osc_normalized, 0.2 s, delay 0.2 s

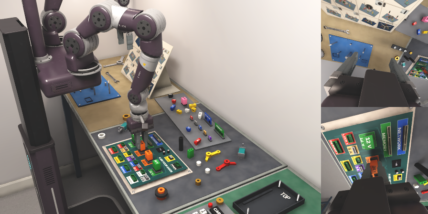R 192 -369 52, 0 -1 -100, 100 -7 0, 20. L 387 147 289, 0 0 -100, 0 -100 0, 94. Base. Camera -301 -1407 846, 43 76 -48, 86 -51 -3

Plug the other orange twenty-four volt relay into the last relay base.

[-0.001, -0.001, -0.005, 0.000, 0.000, 0.000, 1.00, 0.000, 0.000, 0.000, 0.000, 0.000, 0.000, -1.00, 0.000, 0.000, 0.000]
